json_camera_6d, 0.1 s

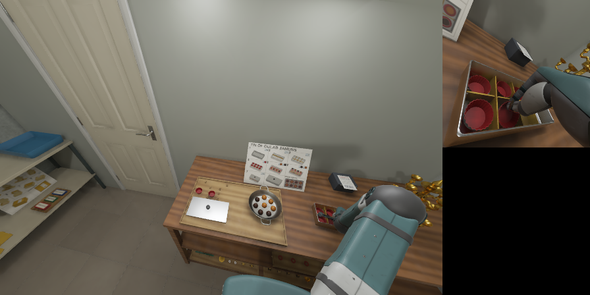R 650 407 848, 17 67 72, 74 -57 36, 0, tips 15 38 125, 17 50 125, 6 44 66. Base. Camera 890, 0 -78 -63
{"arm": {"position": [0.650, 0.407, 0.848], "rotation": [-0.654, -0.472, 0.592, 0.737, -0.574, 0.357], "gripper": 0.000, "thumb": [0.015, 0.038, 0.125], "index": [0.017, 0.050, 0.125], "middle": [0.006, 0.044, 0.066]}, "base": [0.000, 0.000, 0.000]}

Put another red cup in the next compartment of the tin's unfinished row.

{"arm": {"position": [0.650, 0.407, 0.848], "rotation": [-0.654, -0.472, 0.591, 0.737, -0.574, 0.357], "gripper": 0.000, "thumb": [0.015, 0.035, 0.125], "index": [0.016, 0.053, 0.126], "middle": [0.006, 0.044, 0.066]}, "base": [0.000, 0.000, 0.000]}
